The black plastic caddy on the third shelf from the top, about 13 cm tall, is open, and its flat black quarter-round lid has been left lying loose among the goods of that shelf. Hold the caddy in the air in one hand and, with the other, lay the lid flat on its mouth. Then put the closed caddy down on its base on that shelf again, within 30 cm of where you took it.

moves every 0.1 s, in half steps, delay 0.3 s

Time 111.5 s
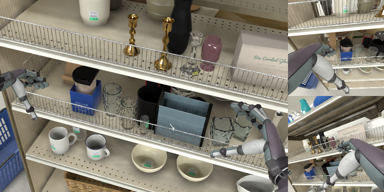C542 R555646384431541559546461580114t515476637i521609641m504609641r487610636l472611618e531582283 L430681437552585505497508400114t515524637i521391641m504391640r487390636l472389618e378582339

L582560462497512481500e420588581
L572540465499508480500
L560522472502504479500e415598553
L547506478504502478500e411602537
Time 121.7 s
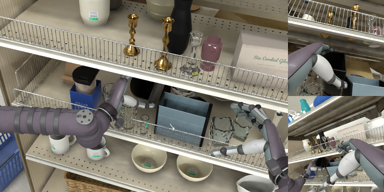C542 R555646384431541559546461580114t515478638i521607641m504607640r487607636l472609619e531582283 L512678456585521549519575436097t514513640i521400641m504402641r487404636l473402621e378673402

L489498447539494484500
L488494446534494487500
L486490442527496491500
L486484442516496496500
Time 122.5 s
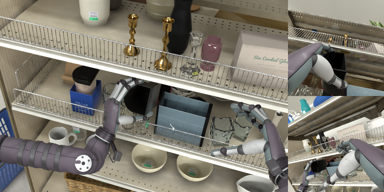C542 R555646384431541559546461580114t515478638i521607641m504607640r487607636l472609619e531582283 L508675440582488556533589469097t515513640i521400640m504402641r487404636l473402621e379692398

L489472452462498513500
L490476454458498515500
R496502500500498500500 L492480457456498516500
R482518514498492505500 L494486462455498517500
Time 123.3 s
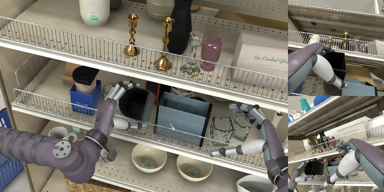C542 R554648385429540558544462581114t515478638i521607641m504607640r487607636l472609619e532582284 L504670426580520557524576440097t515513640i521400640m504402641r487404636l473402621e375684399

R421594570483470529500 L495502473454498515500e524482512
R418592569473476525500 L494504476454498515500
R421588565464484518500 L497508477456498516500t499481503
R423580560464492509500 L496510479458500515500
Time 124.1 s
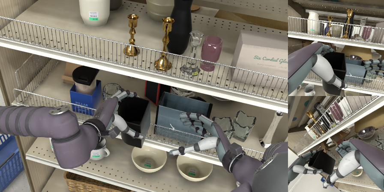C542 R530674404409529529529493596114t515478638i521607641m504607641r487607636l472609619e551594309 L503673417572558537515539409097t514513640i521400641m504402641r487404636l473402621e382676402

R481516512
hold
hold
hold
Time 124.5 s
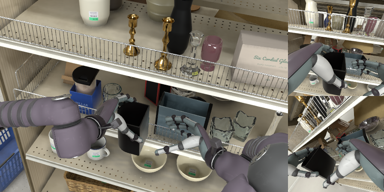C542 R523682410409530527528500596114t515478638i521607641m504607641r487607636l472609619e552598316 L503675415570566528514526405097t514513640i521400641m504402641r487404636l473402621e385677403

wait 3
Lt501480502m500506499
hold
hold
R479504502501502497500
R457510508500502496500
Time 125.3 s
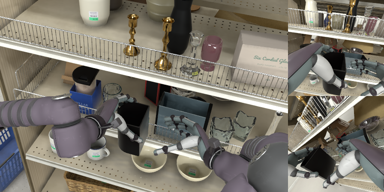C542 R522683410409531527528500596114t515478638i521607641m504607641r487607636l472609619e552598317 L503675415570566528514526404097t514513640i521400641m504402641r487404636l473402621e385677403

R438516516502502495500
R432520517500502496500
R437520517501502497500
R443518516
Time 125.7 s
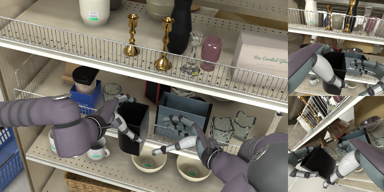C542 R520683411409531528529499596114t515478638i521607641m504607641r487607636l472609619e552598317 L503675415570566528514526404097t515513640i521400640m504402640r487404636l473402621e385677403

R455514512
R463512510
R473506505
hold
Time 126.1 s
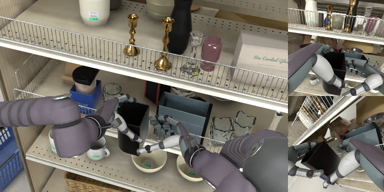C542 R510687414410533529530498595114t515478638i521607641m504607641r487607636l472609619e551599320 L503675415570566528514526404097t515513640i521400640m504402640r487404636l473402621e385677403

hold
Lt500482502i500509501
hold
hold
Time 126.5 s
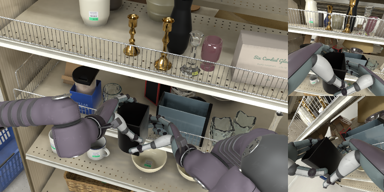C542 R505689415410533529530498595114t515478638i521607641m504607641r487607636l472609619e551601323 L503675415570566528514526404097t515513640i521400640m504402640r487404636l473402621e385677403

Rt500505501i500495500m500495500r500495500l501492501
hold
Rt500507501i500495500m500495500r500495500l500494501
Rt500505500i500495500m500495500r500495500l500495500
Rt500505500i500495500m500495500r500495500l500495500
Rt500504500i500495500m500495500r500495500l500495500
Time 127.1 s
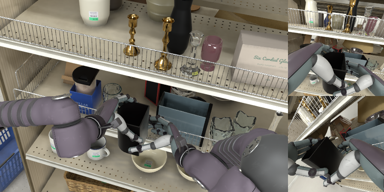C542 R505689415410533529530498595105t515482639i521603641m504603640r488603636l473602621e551601323 L503675415570566528514526404097t515513640i521400640m504402640r487404636l473402621e385677403

Rt500505500i500495500m500495500r500495500l500495500
Rt500505500i500495500m500495500r500495500l500495500
Rt499500500i500499500m500499500r500495500l500499500
Rt500509502i500495501m500498500r500499500
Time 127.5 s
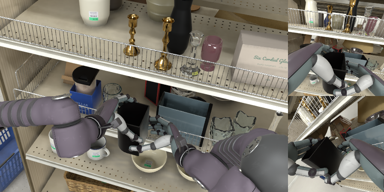C542 R505689415410533529530498595093t515489640i521597641m504597640r488597636l473596621e551601323 L503675415570566528514526404097t515513640i521400640m504402640r487404636l473402621e385677403

Rt500520502i500490500m500495500r500498500
Rt501529501i500486499m500492499r500497500
Ri499486499r500496500
Ri499485499m500492499l500499500
Ri499485500
Lt499482502m500506500
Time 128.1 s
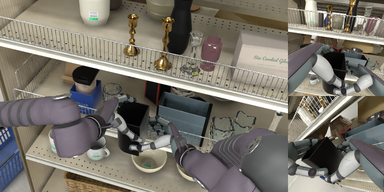C542 R505689415410533529530498595087t515493640i521594641m504594640r487595636l473592621e551601323 L503675415570566528514526404097t515513640i521400640m504402640r487404636l473402621e385677403

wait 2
Lt499491502i499505501m500503500r500502500
Lt501500500i500500501m500501500r500501500
Lt500502500i500498500m500498500r500498500l500498500
Lt501502501i500496500m500496500r500495500l500499501
L498500496t500505500i500494500m500493500r500491500l500491499
Lt500505499i500494500r500492500l500494500
L499500498i500498500m500497500l500497500
Li500502500l500499499
R499498498 L499498498498500501500l500498499
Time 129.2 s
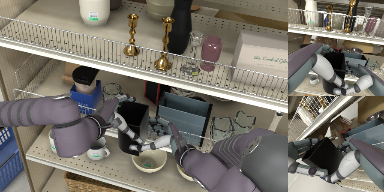C542 R505689415410533529530498595087t515493640i521594641m504594640r487595636l473592621e551601323 L503675415570566528514526404107t515518640i521395641m504397640r487399636l473397621e385677403

L499498498
hold
Li500501500
hold
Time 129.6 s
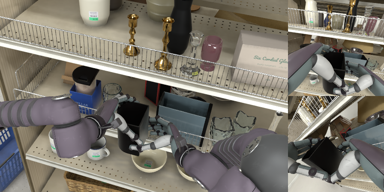C542 R505689415410533529530498595087t515493640i520594641m504594640r487595636l473592621e551601323 L503676415570566528514526404112t515521639i521394641m504394640r487394636l472393620e385677403

hold
Re507504496
Re521512489
Re535520480
Re543526474
Re544530471
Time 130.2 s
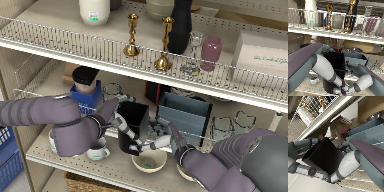C542 R505689415410533529530498595087t515493640i520594641m504594640r487595636l473592621e552601323 L503676415570566527514525404112t515521639i521395641m504394640r487394636l472392620e385676403

Rt500526500e545532470
Re545534470
Re547538469
Re547542469
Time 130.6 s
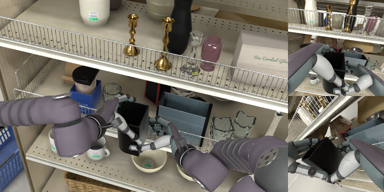C542 R505689415410533529530498595087t515493640i520594641m504594640r487595636l473592621e558604319 L503676415570566527514525404112t515521639i521395641m504394640r487394636l472392620e385676403

Re546544467
Re544548468
Re544550468
Re543552469
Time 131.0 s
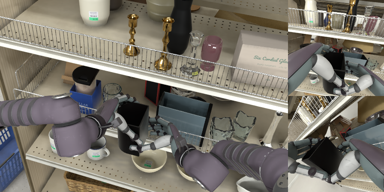C542 R505689415410533529530498595087t515493640i520594641m504594640r487595636l473592621e565610314 L503676415570566527514525404112t515521639i521395641m504394640r487394636l472392620e385676403

Re541554470
Re537554472
Re534554474
Re528548479 L496496497t500503499i500496500m500496500r500496500l500497498
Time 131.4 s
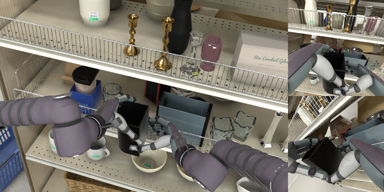C542 R505689415410533529530499595087t515493640i520594641m504594640r487595636l473592621e572617309 L503676415570566527514525404112t515521639i521395641m504394640r487394636l472392620e385676403

L488488495502500499500
R497496499 L478478491t500503499
L467472492l500500501
L461468498502498499500e474494493
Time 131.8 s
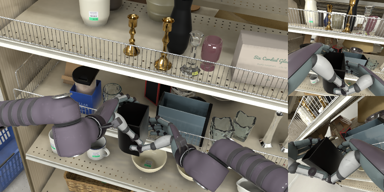C542 R505689415410533529530498595087t515493640i520594641m504594640r487595636l473592621e578626304 L503676415570566527514525404113t515522638i521394641m504393640r487393636l472391619e385676403

L453466504502496499500l500500501
L445464510502494499500
L425462520500490496500e440498479
L412462530498484492500l500500501e433504474
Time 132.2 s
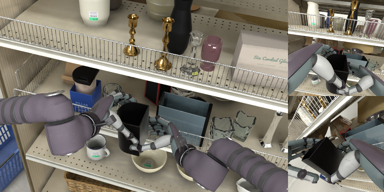C542 R505689415410533529530498595087t515493640i520594641m504594640r487595636l473592621e579628303 L499672414570566528514526404114t515525637i521391641m504390640r487390636l472389618e382675403

L407472541498472487500l500502501e435514475
L411484550498464483500l500500501e451514475
L427498551500458482500l500499499e472518485
L442506550502456479500e486516491
